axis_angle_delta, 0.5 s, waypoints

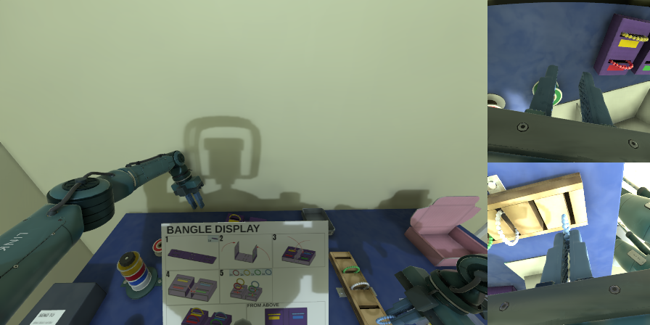R 261 -361 91, -1 37 -93, -100 -3 0, 5. L 602 185 113, -16 -33 -93, -20 -91 36, 26. Base. Camera 119 0 603, 86 0 -51, 0 -100 0

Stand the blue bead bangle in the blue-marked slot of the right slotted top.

right position: 10.3 0.2 3.4; rotation: 0.29 0.96 0.06 0.2; gripper: 0.0
left position: 0.1 0.0 -0.1
base: 0.0 0.0 0.0
